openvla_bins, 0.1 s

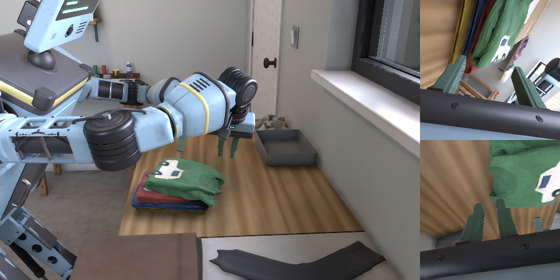R 43 31 1066, -9 73 67, -99 -11 -2, 20. L -92 2 1305, -11 76 -64, 14 -62 -77, 69. Base. Camera 602, 0 -93 -36

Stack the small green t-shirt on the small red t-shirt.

128 128 128 128 128 128 47 126 131 129 123 135 126 167 128 128 128
